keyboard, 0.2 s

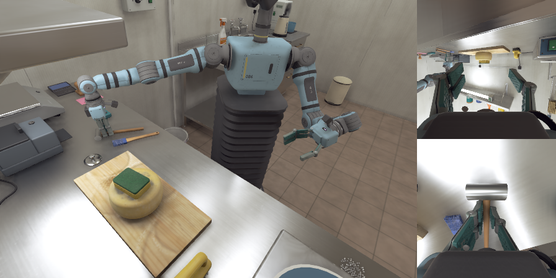R -431 616 800, 10 99 3, -34 1 94, 13. L 341 498 595, -89 34 -30, 33 1 -95, 90. Camera 639, 3 62 78, 100 -5 0

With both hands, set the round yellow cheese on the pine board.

R> d1 r11 s3 x13
